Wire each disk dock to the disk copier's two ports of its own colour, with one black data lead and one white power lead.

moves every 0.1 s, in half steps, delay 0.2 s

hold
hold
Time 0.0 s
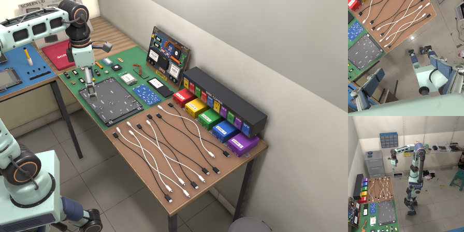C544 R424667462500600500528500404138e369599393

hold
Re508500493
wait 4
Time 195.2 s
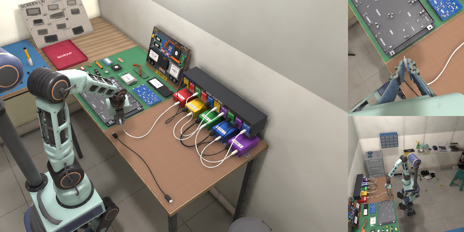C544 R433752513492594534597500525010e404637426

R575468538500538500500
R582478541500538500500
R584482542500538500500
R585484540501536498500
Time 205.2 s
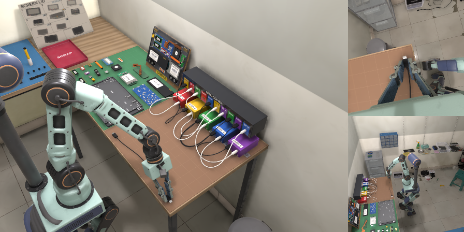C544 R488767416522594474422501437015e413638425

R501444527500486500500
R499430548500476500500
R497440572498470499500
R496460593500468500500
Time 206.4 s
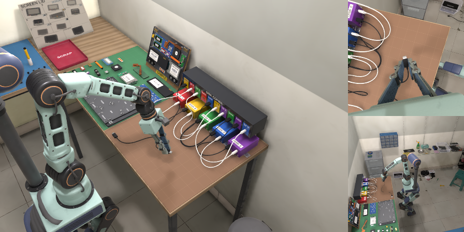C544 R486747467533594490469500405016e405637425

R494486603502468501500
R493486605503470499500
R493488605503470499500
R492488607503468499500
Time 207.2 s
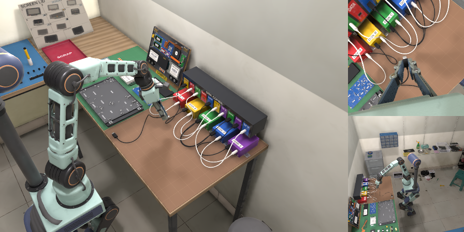C544 R483741513534594505515500401016e413641443

R493488605503470499500
R493488605503470499500
R493494605502468501500
R499504601502468501500
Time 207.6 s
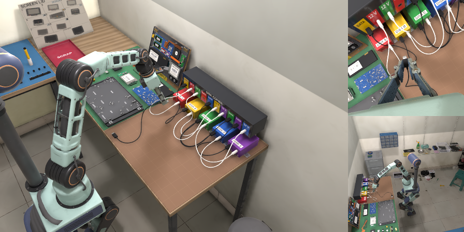C544 R481738536531594513537500407016e418647454

R509538579501474498500
R519570558503478499500
R526588534503482499500
R529586518503488499500
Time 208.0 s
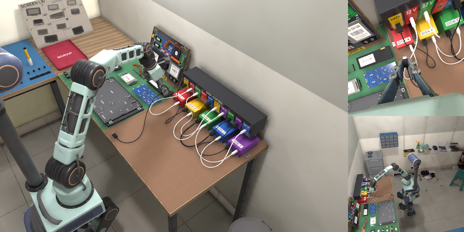C544 R482745554528594519556500417016e425656465

R526566510
R521538508500498500500
R512516503
hold
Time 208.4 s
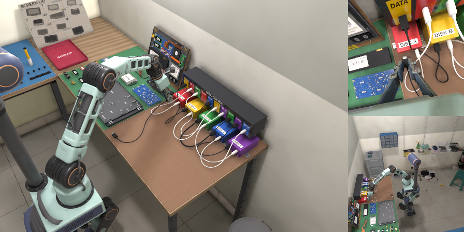C544 R488759558527594521561501420016e431662470

hold
hold
hold
R504498500
R506498501
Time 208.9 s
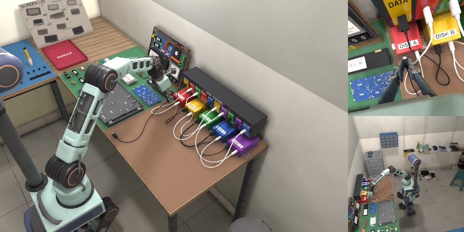C544 R488760558527594521561501420016e431663471

R507500503
R505500503
R505500503
R506500505
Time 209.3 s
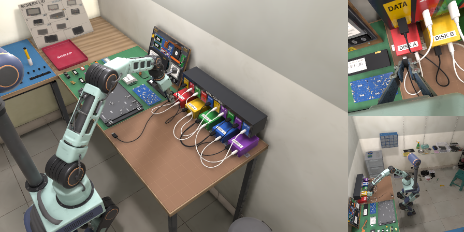C544 R490760558527594521561501420016e432663471

R511500510
R516500512
R520500514
R522500515
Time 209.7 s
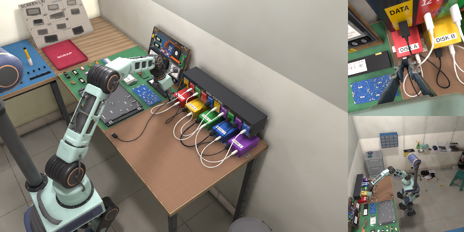C544 R491760560526594521561501421016e433665472

R519500511
hold
hold
R507500503
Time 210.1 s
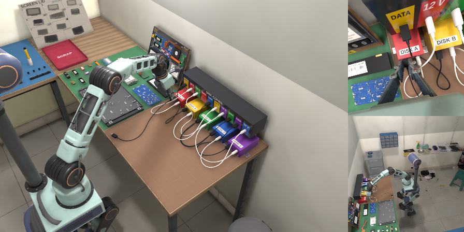C544 R492760560525595520561500421015e434667473

R499500497
R498500495
hold
hold
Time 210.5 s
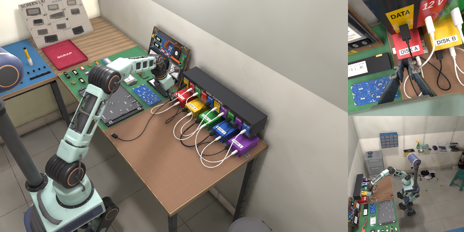C544 R492760560527594521561501421015e433666472

R501498498500502500511
hold
R502498501
hold
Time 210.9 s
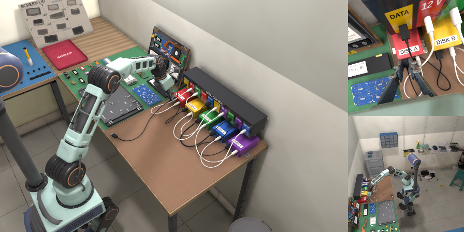C544 R492760560527594522560501420023e433665472

hold
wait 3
R495486497500498500500
R490468493500494500500
R484444488500482500500
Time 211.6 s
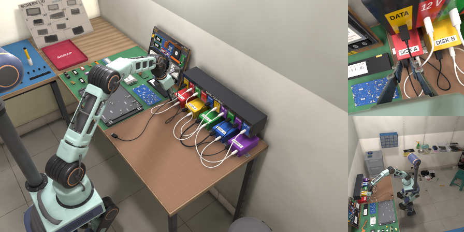C544 R492760560527594521560501420027e433665472

R479432484500472500500
R477428483500466500500
R474432481500462500500
R467448476499462502500
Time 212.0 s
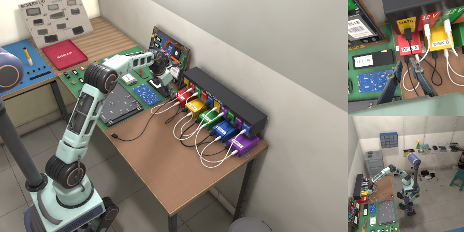C544 R489749558525594525570501428027e432659466

R460466468499462502500
R451488459500462500500
R442504453500462500500
R440514450497462501500
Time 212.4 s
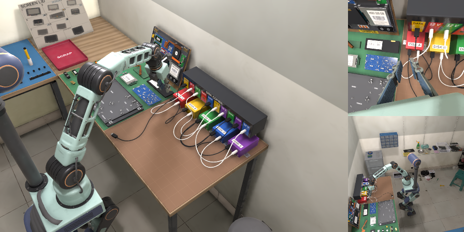C544 R480737551516594532589501454027e429650452

R441516448497462501500
R441518448499462502500
R439518447499462502500
R439518447497462501500
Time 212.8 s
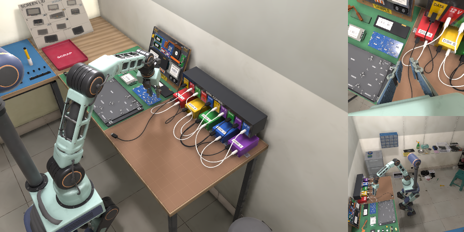C544 R467740540506594534598500482027e424644441

R437516446497462501500
R439516447499462502500
R439518447499460502500
R440518445500460500500
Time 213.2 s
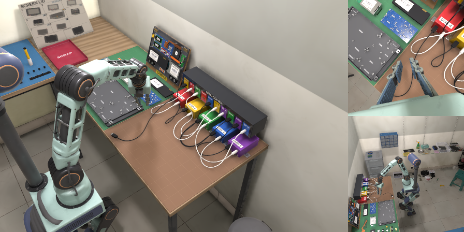C544 R455743530498594534600500506027e420641435

R439518447500462500500
R437518446497462501500
R439518447497460501500
R439518447499460502500
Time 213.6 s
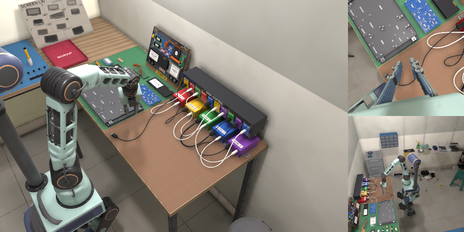C544 R440748517488594533593499538027e411638427

R441520448499462502500
R447528453498464499500
R453534458498464499500
R469532472499472502500
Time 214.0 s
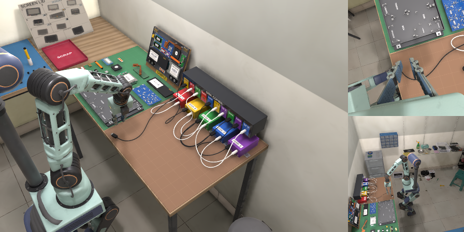C544 R428751507480594528580500560027e405637425

R483524483499484502500
R493514492500492500500
hold
hold
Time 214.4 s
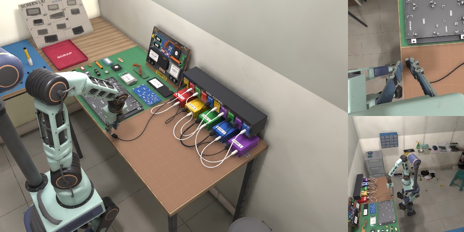C544 R421758500474594523566500575027e405637425

hold
R506508501499498502500
R511518501500496500500
R513528501500494500500
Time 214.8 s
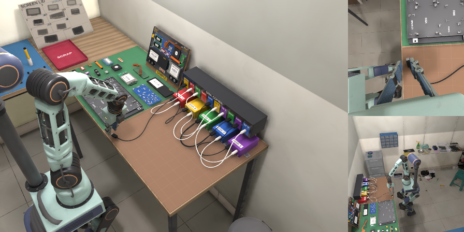C544 R421759500474594522565500576027e406637426

R511534501500494500500
R508532502
R502522501
R498510499
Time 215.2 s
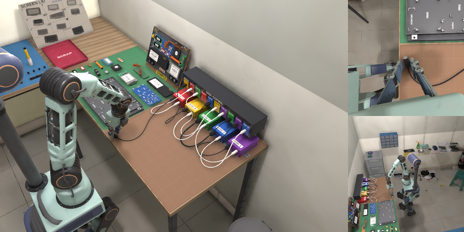C544 R424765500473594521562500579027e413638428

R498504499
hold
R498504499500500500490
R498504499500500500490
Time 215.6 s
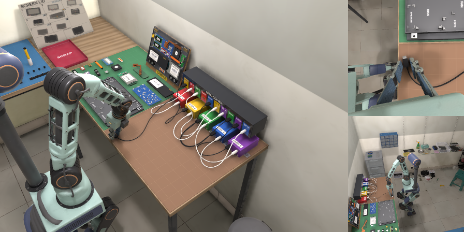C544 R424767500473594521562500579027e416639429

R500504500500500500490
R500502500500500500483
hold
hold
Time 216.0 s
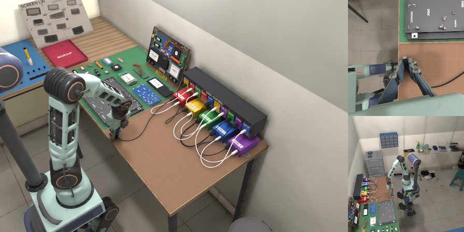C544 R423767500473594521562500579016e416639429

hold
hold
hold
hold
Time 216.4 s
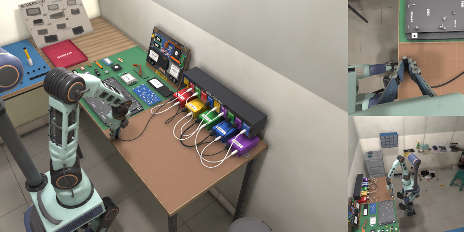C544 R423767500473594522562500579016e416639429

R502486501500502500500
R507470503500506500500
R516452508500516500500
R530440512500528500500
R538436513500536500500
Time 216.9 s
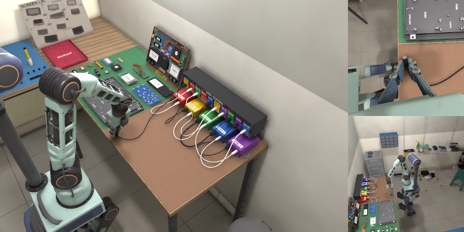C544 R424763500474594522565500576016e413638428

R543442516500538500500
R553454518499538502500
R561464520499536502500
R569476522500536500500
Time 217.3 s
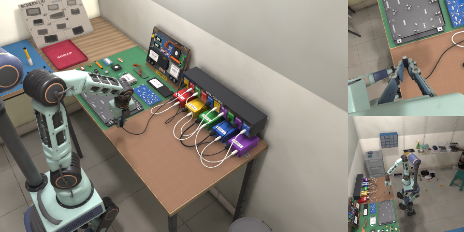C544 R433749504481594529582500557016e403637424

R576484522501538498500
R579488524501538498500
R578488523500538500500
R578488523500538500500
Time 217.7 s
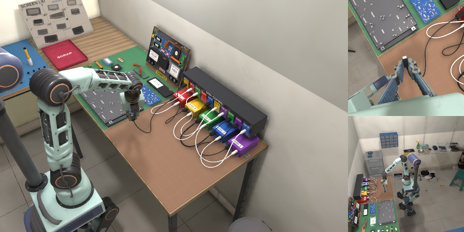C544 R449745508489594532595500532016e407637425

R576488522501538498500
R576488522501538498500
R576488522501538498500
R576488522501536498500
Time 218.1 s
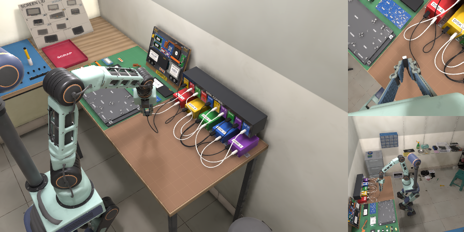C544 R466742513498594534600501503016e415639427

R578486523501538498500
R579488524501538498500
R578488523501538498500
R578488521500538500500
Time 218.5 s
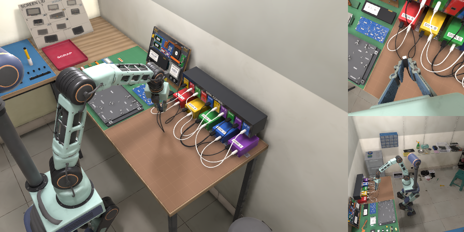C544 R482739518508594533597501475016e423641431

R577488521501538498500
R577488521501536498500
R576488522501538498500
R577494525501536498500
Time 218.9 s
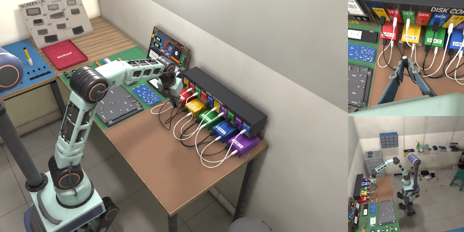C544 R502736523518594529584501446016e432647440

R573502528501534498500
R568516534501532498500
R560526537501528498500
R546524533501518498500
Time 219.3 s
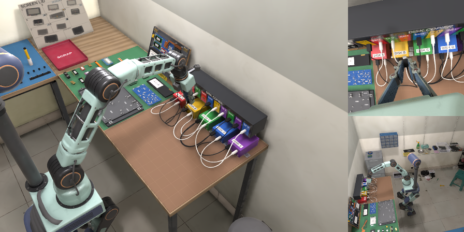C544 R516736528524594524570501428016e438652447

R531514523501508498500
R516504512501504498500
R505502504
hold
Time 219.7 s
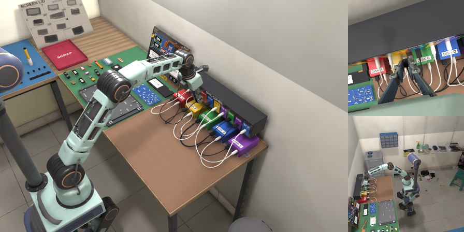C544 R525740535527594521560501420016e445662457

hold
R502500501
R504498502
R506498505
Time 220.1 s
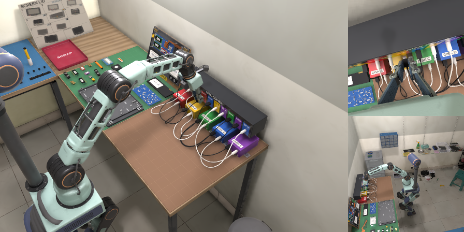C544 R525740534528594521560500420016e445662457

R511500510
R515500511
R515502511
R518500513
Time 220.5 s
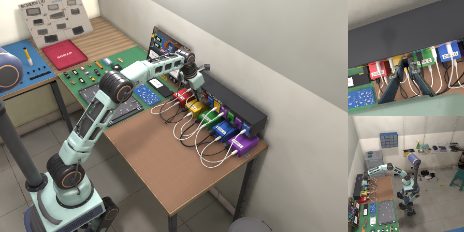C544 R527740536527594521560501420016e447665459

R524502516
R522502515
hold
hold
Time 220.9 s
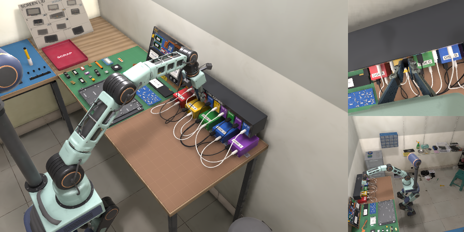C544 R528740537526594520560501420016e449667461

R507500503
R499500497
R497500496
hold
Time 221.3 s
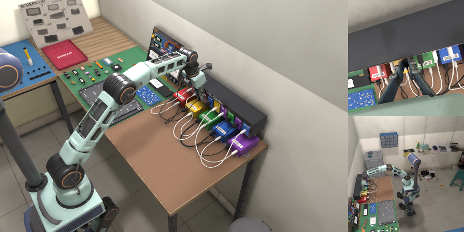C544 R528740537527594521560501420016e448666460

hold
R501500498500500500511
hold
R500500500
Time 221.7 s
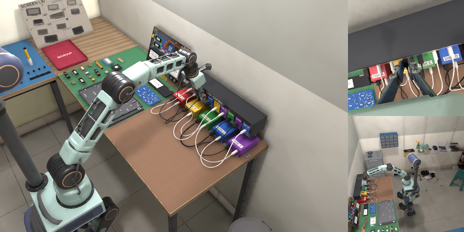C544 R528740537528594522560501420016e448665459

hold
hold
hold
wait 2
R497488496
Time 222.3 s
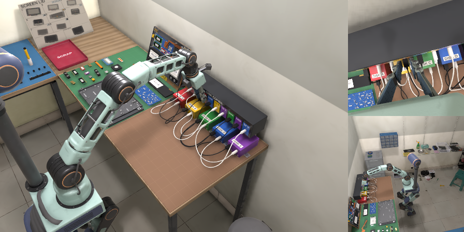C544 R528740537528594522560501420027e448665459

R491472491
R478454481499500502500
R465442466499500502540
R455446450499500502540
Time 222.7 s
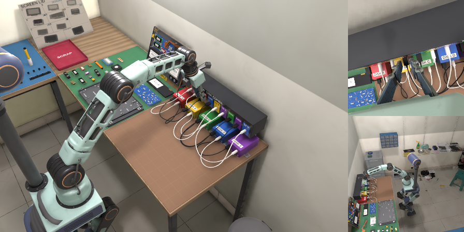C544 R526734535527594521560501420027e445662457

R445454439496500503540
R438464433496500505540
R437470431496500505540
R437472426497500505540
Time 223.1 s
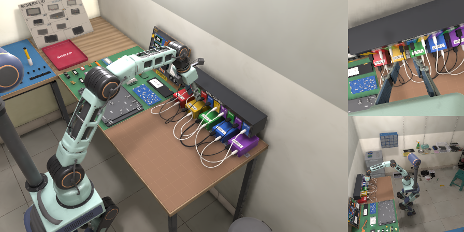C544 R515724523526594520560501420061e435650447

R438472429497500505540
R441474433496500505540
R447476438496500505535
R461482455
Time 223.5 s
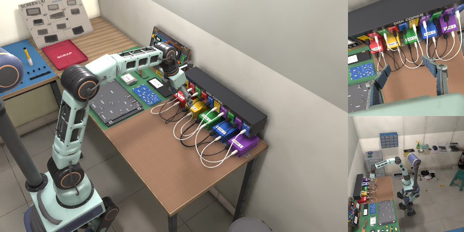C544 R503719509524595519560501420110e424643437

R478490472
R489496486
R497498496497500501500
hold
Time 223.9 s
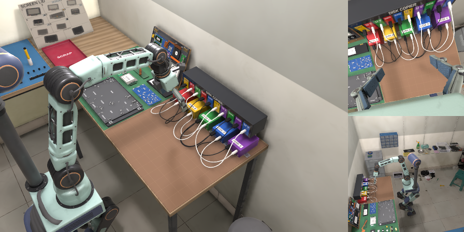C544 R495715500523596518560501420138e414639429

hold
R500500500
hold
hold
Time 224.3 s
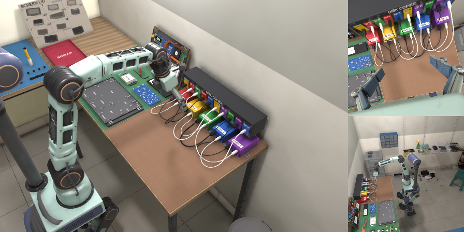C544 R495716500522596517560500420138e415639430

hold
hold
hold
hold
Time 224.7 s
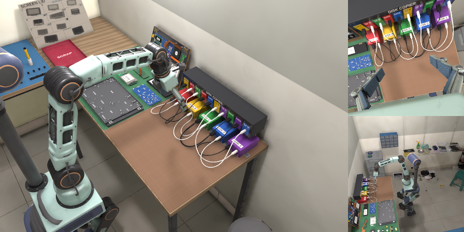C544 R495716500522596517560500420138e415639430

hold
hold
hold
hold
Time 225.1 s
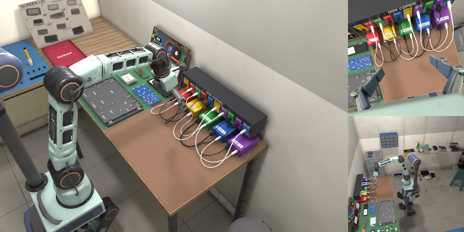C544 R495716500522596517560500420138e415639430

done
